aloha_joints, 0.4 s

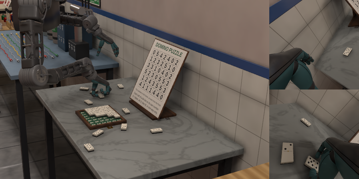R joints 1 25 -62 111 -12 -60 42, 304 14 2, 0 -1 -100, 88 48 -1, 19, tips 16 23 107, 17 71 107, 7 43 74, -10 40 66. L joints -58 42 24 144 26 -53 26, 295 352 155, 0 0 -100, -100 0 0, 96, tips 15 12 123, 21 -106 124, 4 -106 125, -13 -107 122. Torso joints 426. Camera 586 -1941 755, -5 94 -34, 100 6 2
[-1.008, 0.725, 0.416, 2.509, 0.458, -0.925, 0.462, 1.00, 0.015, 0.012, 0.123, 0.021, -0.106, 0.124, 0.004, -0.106, 0.125, -0.013, -0.107, 0.122, 0.013, 0.428, -1.076, 1.932, -0.201, -1.054, 0.725, 0.20, 0.016, 0.023, 0.107, 0.017, 0.071, 0.107, 0.007, 0.043, 0.074, -0.010, 0.040, 0.066, 0.426]

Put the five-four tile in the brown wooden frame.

[-1.008, 0.725, 0.417, 2.509, 0.458, -0.925, 0.461, 1.00, 0.015, 0.012, 0.123, 0.021, -0.106, 0.124, 0.004, -0.106, 0.125, -0.013, -0.107, 0.122, 0.013, 0.429, -1.076, 1.932, -0.201, -1.055, 0.725, 0.01, 0.017, 0.035, 0.107, 0.018, 0.057, 0.108, 0.007, 0.044, 0.074, -0.010, 0.040, 0.066, 0.426]
